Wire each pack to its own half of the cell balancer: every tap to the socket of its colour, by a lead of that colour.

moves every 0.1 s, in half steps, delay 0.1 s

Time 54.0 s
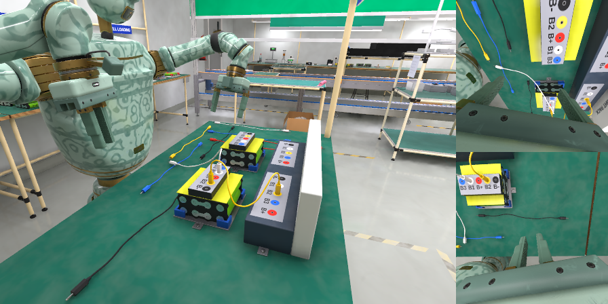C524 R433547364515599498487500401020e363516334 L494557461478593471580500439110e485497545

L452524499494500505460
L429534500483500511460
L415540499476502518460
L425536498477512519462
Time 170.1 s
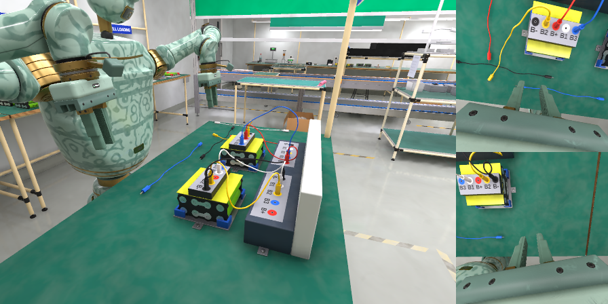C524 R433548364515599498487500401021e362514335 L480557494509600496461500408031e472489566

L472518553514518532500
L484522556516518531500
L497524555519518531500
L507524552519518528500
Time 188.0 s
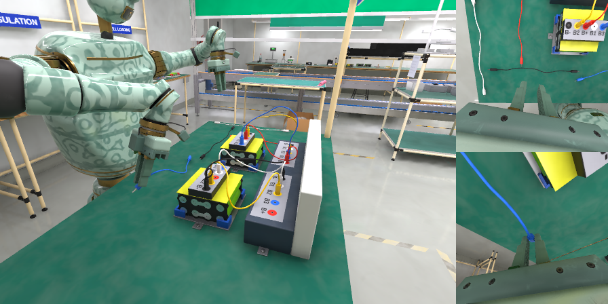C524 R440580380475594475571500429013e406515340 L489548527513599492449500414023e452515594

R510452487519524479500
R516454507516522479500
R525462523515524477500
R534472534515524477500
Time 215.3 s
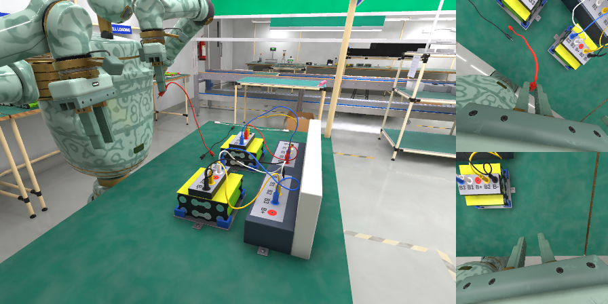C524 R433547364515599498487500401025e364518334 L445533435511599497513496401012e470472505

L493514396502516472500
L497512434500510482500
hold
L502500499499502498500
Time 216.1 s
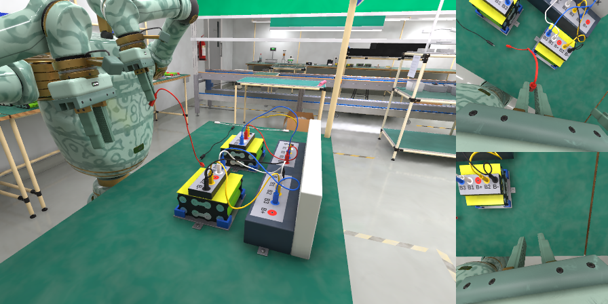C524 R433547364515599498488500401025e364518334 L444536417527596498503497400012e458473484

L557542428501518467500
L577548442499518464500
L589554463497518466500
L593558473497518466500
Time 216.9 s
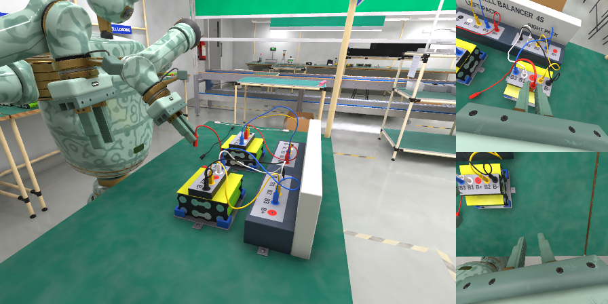C524 R433547364515599498487500401025e364518334 L476559398565574485478500402012e461492471

L545556488496504493500e533580501
L532546491e523568502
L519534494e514554501
L513524497e508538501
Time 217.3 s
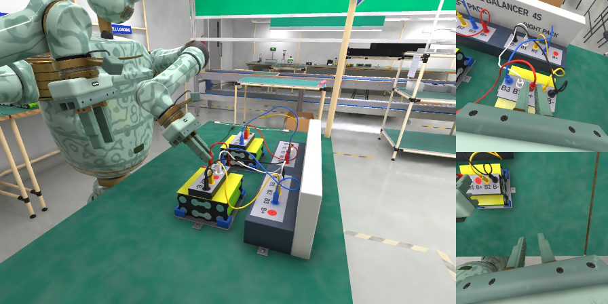C524 R433547364515599498488500401025e364518334 L485570395568571483476500403012e467509471

L509514498e504520502
hold
hold
hold
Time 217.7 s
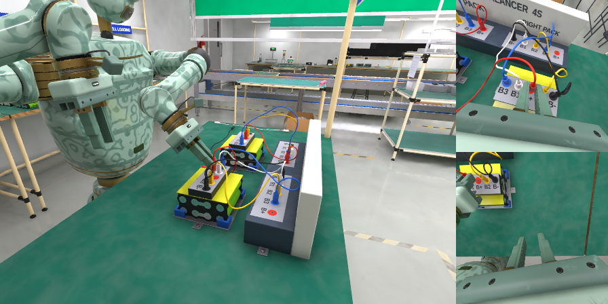C524 R433547364515599498488500401025e364518334 L487573395569571482475500403012e468514471

L500500500
hold
hold
L502500499
L505500496
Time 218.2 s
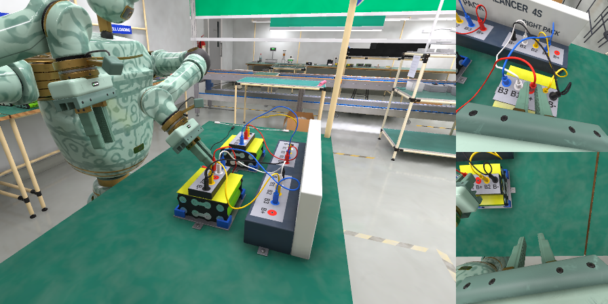C524 R433547364515599498488500401025e364518334 L487573395569571482476500403012e468514471

L505502496
L503506497
L500516500
L498522501e502524499
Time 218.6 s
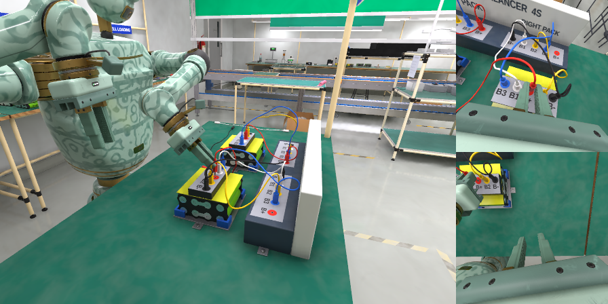C524 R433547364515599498488500401025e364518334 L488574394568571483476500403012e468515471

L498514501e503522500
hold
hold
L500508500
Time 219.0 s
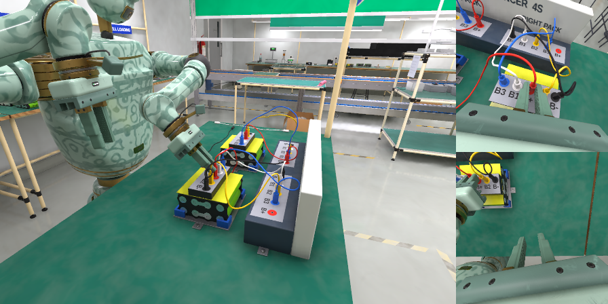C524 R433547364515599498488500401025e364518334 L488577394569570483476500403012e468518471

L498518501
L498524501
L500526500e500526500
L500526500e503532503
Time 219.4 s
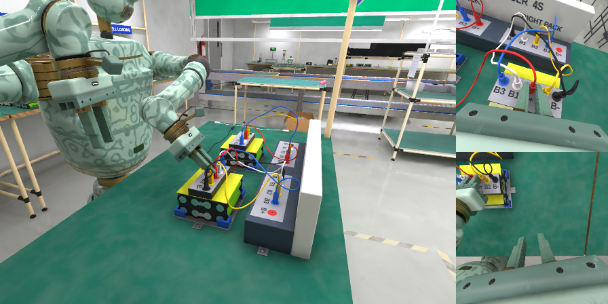C524 R433547364515599498488500401025e364518334 L488579394570570482476499403012e468520470

Le503530503
L500528500
L500526500
L500516500
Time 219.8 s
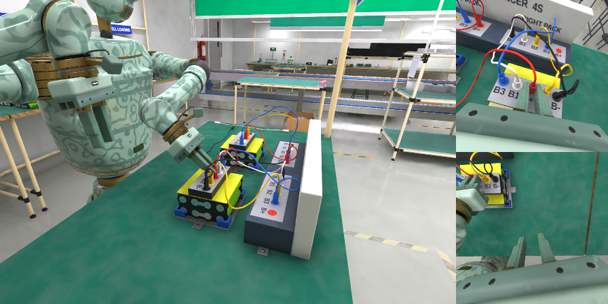C524 R433547365515599498488500401025e364518334 L488579394571568482476500403012e468523471

L500504500
L500500500
L498496501
hold
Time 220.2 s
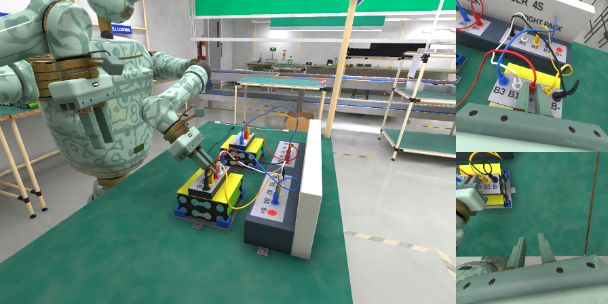C524 R433547364515599498488500401025e364518334 L488579394569570483475500403012e469523471

hold
L497496500500500500510
L497496500500500500508
R498500501
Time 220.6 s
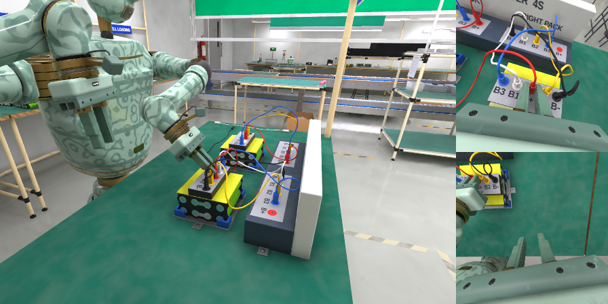C524 R433547364515599498487500401025e364518334 L488579394569571483476500403016e469523471

hold
hold
hold
L484480506
L464460510
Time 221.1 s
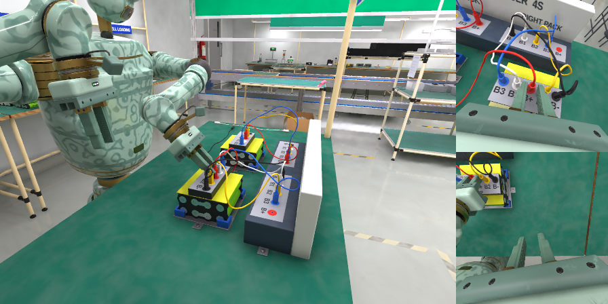C524 R433547364515599498488500401025e364518334 L487578394569571482475500403020e469522471

L445442516
L433432520501500502500
L436430533502500506500
R501500504500500500507 L451438550503500510500
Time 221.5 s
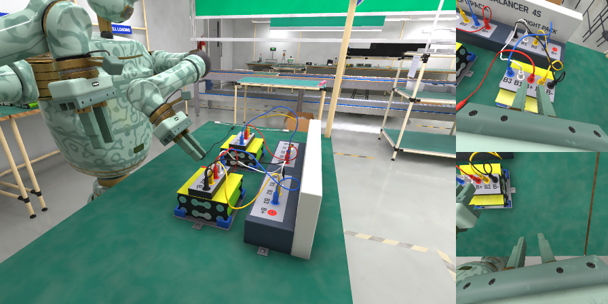C524 R433547364515599498488500401025e364518334 L477567397568571482475499403020e468514471

R510508521 L478452576505500515500
R519516541500502503500 L504470597507498520500
R533526564501506510500 L516478605508498525500
R539532580503510516500 L517480606508500525500
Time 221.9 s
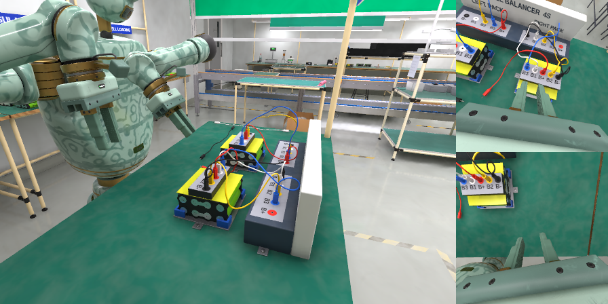C524 R435549368514599498487500401032e369518334 L471556412560578484475499403020e475502482

R540534584504514520500 L516480605508500525500e542486598
R540534584505518525500 L514480606508498525500e538494607
R542534586508520528500 L516480605508500525500e531498610
R540534584509520526500 L516480605508504525500e521500611
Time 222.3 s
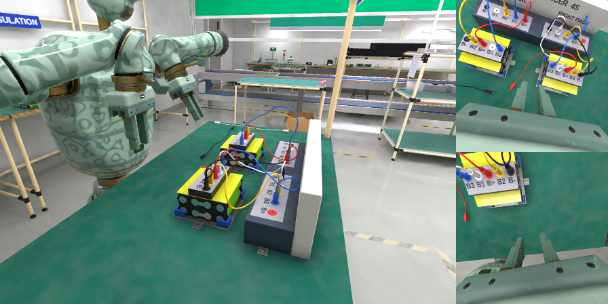C524 R444557386498600500477499403032e395519336 L475552435545588488475499403020e485499505

R539536582509518526500 L516480605508506525500e514506615
R539534582512518526500 L515480603510508523500e505508614
R540534584514520525500 L515480603510510523500e497512613
R542536583514520525500 L514480606508512522500e487514611
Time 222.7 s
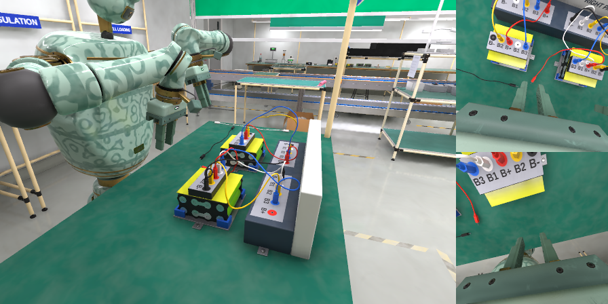C524 R453565405477597508463499407032e417521346 L478548457528596491470500405020e488500530

R542536583514520525500 L516480608507512518500e477510612
R542536583515520524500 L514480606506512513500e469510608
R539538582518520524500 L514478606505512506500e461514605
R538542581519520523500 L514480606504512502500e454518600
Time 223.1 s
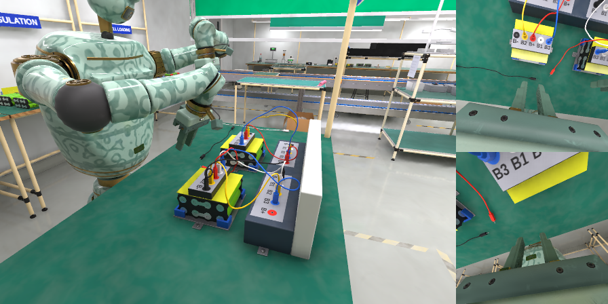C524 R462572423461589521450499414032e432527359 L482543480515599493462499408020e484503554

R539548580517518520500 L514484606501510502500
R538552575513514515500 L516492605501510502500
R533552564511510509500 L517500606503510500500
R524548550507506505500 L515510603503510500500
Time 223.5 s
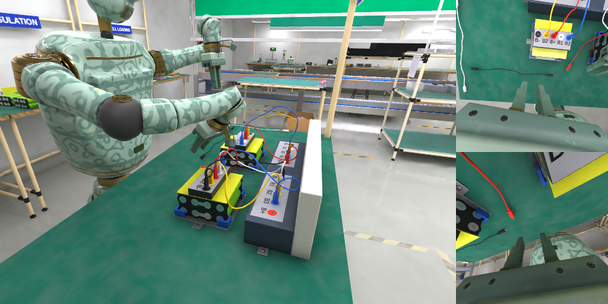C524 R470583440450579536439498420032e441537375 L485540503513599492454499411020e472508576

R516538531503504500500 L512520587
R511528519 L510528573500504500500
R506516510 L506528553
L503522534
